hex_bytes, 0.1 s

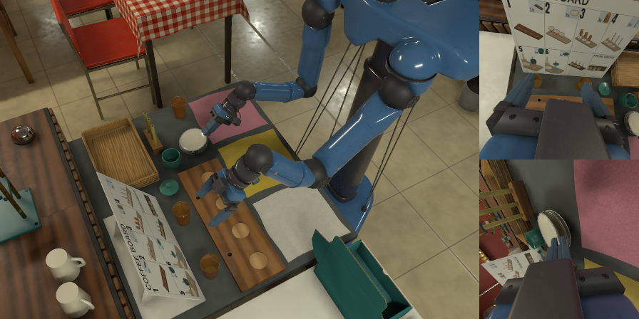R -92 1277 1071, -65 67 -35, 60 74 31, 4. L -60 1067 611, -62 74 -26, -39 0 92, 94. Base. Camera 2130, 2 81 59, 100 -3 0

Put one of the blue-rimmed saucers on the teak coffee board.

8017DB7D57F57FF800FF7800800800800800800000800800800
